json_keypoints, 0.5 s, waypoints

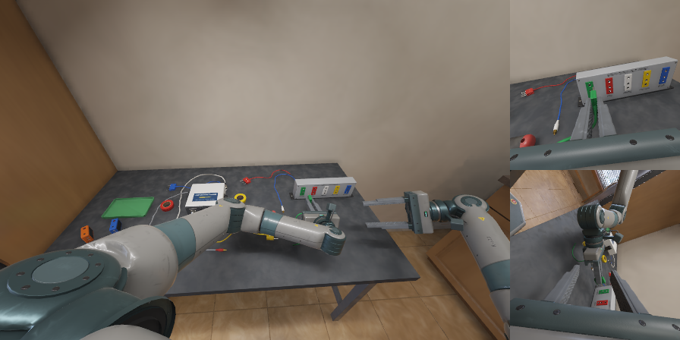R 684 -115 178, -26 90 -35, 42 43 80, 68. L 736 92 81, 83 43 -35, 46 -89 0, 11. Base. Head 29 38. Camera 133 41 694, 69 39 -61, 48 -87 0
{"right": {"points": [714.4, -222.5, 220.3, 665.3, -133.7, 142.6, 701.8, -95.6, 212.8]}, "left": {"points": [636.6, 39.8, 122.8, 743.5, 78.2, 81.4, 729.3, 105.5, 81.4]}, "base": [0.0, 0.0, 0.000], "head": [0.506, 0.655]}

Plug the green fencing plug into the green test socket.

{"right": {"points": [714.7, -222.6, 220.7, 665.6, -133.8, 143.2, 702.0, -95.7, 213.3]}, "left": {"points": [656.1, 46.2, 94.9, 758.6, 98.4, 59.3, 747.7, 115.8, 59.3]}, "base": [-0.1, 0.0, 0.000]}
